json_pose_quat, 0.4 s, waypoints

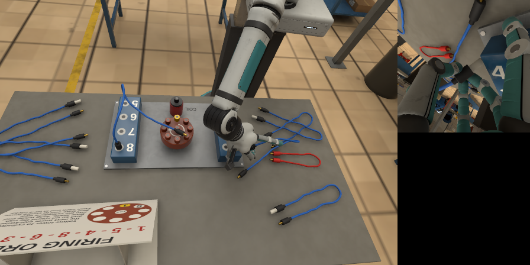R 640 -108 890, -15 59 -79, -97 -25 0, 17, tips 0 -17 146, 89 -28 145, 9 14 146, -10 12 145, -94 -30 144. Base. Camera 1016 -358 1537, -54 9 -84, -2 99 12
{"arm": {"position": [0.640, -0.108, 0.890], "rotation": [0.198, -0.746, 0.581, 0.257], "gripper": 0.017, "thumb": [0.000, -0.017, 0.146], "index": [0.089, -0.028, 0.145], "middle": [0.009, 0.014, 0.146], "ring": [-0.010, 0.012, 0.145], "little": [-0.094, -0.030, 0.144]}, "base": [0.000, 0.000, 0.000]}

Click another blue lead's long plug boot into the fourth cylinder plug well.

{"arm": {"position": [0.643, -0.114, 0.894], "rotation": [0.178, -0.757, 0.587, 0.226], "gripper": 0.001, "thumb": [0.000, -0.006, 0.140], "index": [0.090, -0.029, 0.145], "middle": [0.008, 0.004, 0.142], "ring": [-0.007, 0.005, 0.141], "little": [-0.093, -0.030, 0.144]}}
